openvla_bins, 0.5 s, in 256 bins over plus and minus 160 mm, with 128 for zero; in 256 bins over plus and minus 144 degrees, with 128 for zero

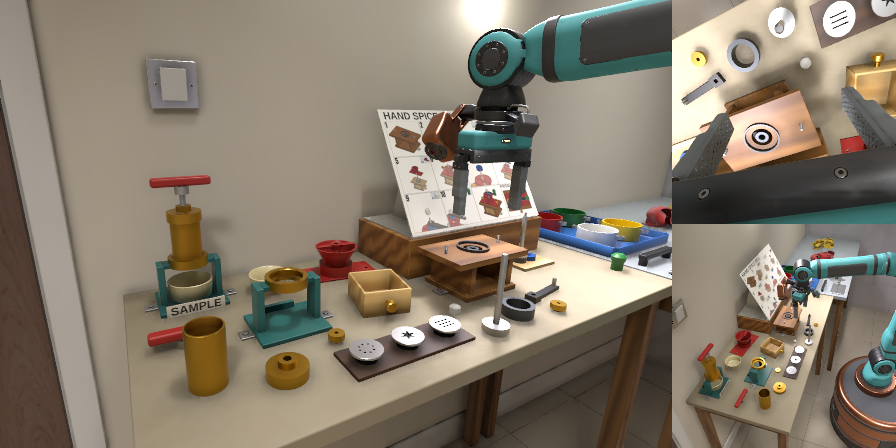R 254 -32 659, 0 96 28, -94 9 -32, 102. Camera 344, 1 -96 -27

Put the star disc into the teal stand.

71 195 95 128 123 126 146
